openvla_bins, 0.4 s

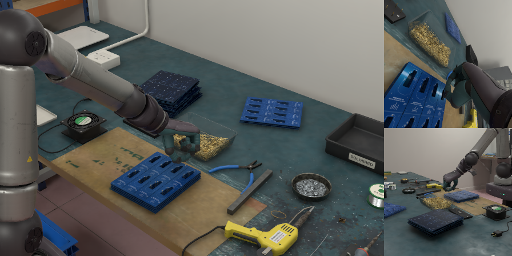R -11 84 1338, 26 92 30, 75 -39 54, 0, tips 17 40 106, 19 51 108, 7 45 63, -10 43 56, -22 42 51. Base. Camera 821, -1 -85 -53

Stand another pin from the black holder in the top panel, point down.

124 137 116 121 131 123 0 128 128 128 128 128 128 128 128 128 128 128 128 128 128 128 128 128 128
